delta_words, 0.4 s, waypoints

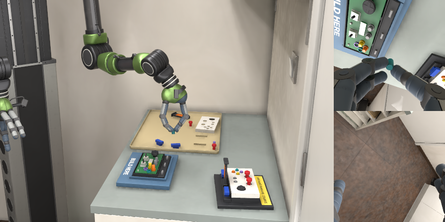R -492 531 1268, 37 82 -45, 52 -58 -63, 126, tips 0 -75 146, 12 74 147, -12 74 147. L 24 535 1400, -2 95 -32, 98 7 16, 3, tips 0 10 145, 12 -10 146, -12 -10 146. Base. Camera 1534, 0 32 95, 100 0 0

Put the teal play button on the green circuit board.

Ri500500500m500500500 L left 69 down 63 near 74 tipaway 4 cw 21 tipleft 5 close 3t500495499i500508497m500500500
